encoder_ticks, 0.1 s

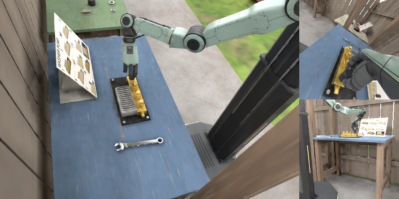R joints 41 41 50 33 -107 -114, 563 -296 957, 0 0 -100, 21 98 0, 28, tips 19 31 149, 30 79 150, 8 78 149, -13 49 79. Torso joints 792. Base. Camera 806 488 1817, -26 -54 -80, -95 30 11
2518,2511,2612,2424,827,748,28,19,31,149,30,79,150,8,78,149,-13,49,79,792,0,0,2048

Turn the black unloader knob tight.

2539,2433,2753,2464,881,942,13,20,39,147,30,76,149,8,75,148,-13,49,75,793,0,0,2048
